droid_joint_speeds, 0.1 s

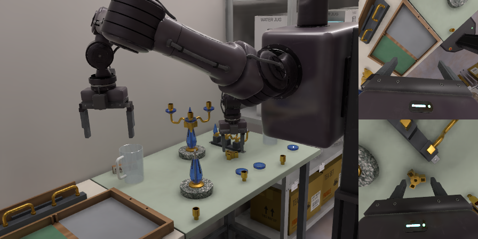R joints 94 47 -126 91 -58 3 1, 486 -289 42, 0 0 -100, -74 -68 0, 65. L joints 150 58 -143 107 -84 27 -111, 440 359 318, 0 0 -100, -84 -55 0, 110. Torso joints 714. Base. Camera -322 910 638, 65 -70 -30, -75 -66 -6

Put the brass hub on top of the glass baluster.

[-0.17, -0.08, -0.01, -0.14, 0.13, -0.04, -0.03, 0.41, 0.00, 0.01, 0.00, 0.01, 0.00, 0.00, 0.00, 0.00, 0.001, 0.000, 0.000, 0.00]
